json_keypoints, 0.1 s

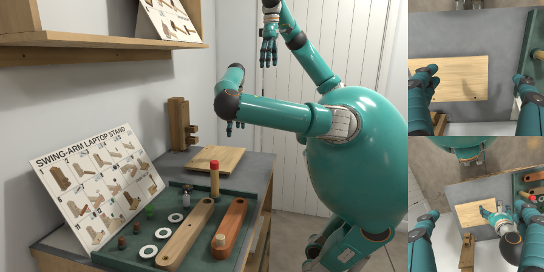R 309 31 477, -1 0 -100, 3 100 0, 122, tips 0 -70 146, 12 69 147, -12 69 147. L 425 116 213, 1 0 -100, -2 100 0, 122, tips 0 70 146, 12 -69 147, -12 -69 147. Base. Camera 39 1124 510, 45 -85 -29, -89 -46 -3
{"right": {"points": [310.3, 31.1, 596.7, 306.2, -40.0, 476.8, 311.1, 101.8, 476.5], "thumb": [0.0, -70.1, 146.0], "index": [11.5, 68.9, 147.2], "middle": [-11.5, 68.9, 147.2]}, "left": {"points": [423.8, 115.1, 333.1, 423.0, 186.6, 213.4, 426.0, 44.6, 212.9], "thumb": [0.0, 70.3, 145.9], "index": [11.5, -68.9, 147.1], "middle": [-11.5, -68.9, 147.1]}, "base": [0.0, 0.0, 0.000]}

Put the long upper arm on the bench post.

{"right": {"points": [337.2, 12.4, 569.6, 320.4, -52.0, 449.7, 342.2, 78.6, 449.7], "thumb": [0.0, -64.1, 146.0], "index": [11.5, 67.9, 147.2], "middle": [-11.5, 67.9, 147.2]}, "left": {"points": [422.8, 114.1, 330.1, 422.2, 180.7, 210.3, 425.0, 48.3, 209.9], "thumb": [0.0, 64.3, 145.9], "index": [11.5, -67.9, 147.1], "middle": [-11.5, -67.9, 147.1]}, "base": [-0.1, -0.1, 0.000]}
